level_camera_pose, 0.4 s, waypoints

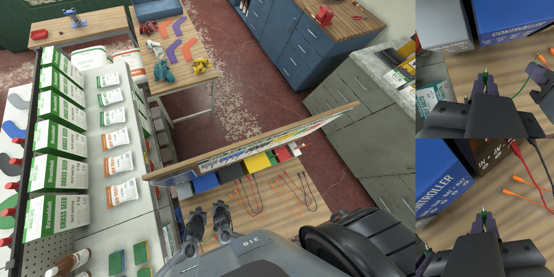R 76 968 -64, 4 95 31, 99 0 -14, 11. L -52 939 -101, 2 96 29, 100 0 -6, 11. Base. Camera 1060, 0 93 36, 100 0 0
R519742234504595531599500486011 L487735225502596529600500494011 B500500500

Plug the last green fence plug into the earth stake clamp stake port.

R529726229497597523599500512000 L493723217496597522599500517000
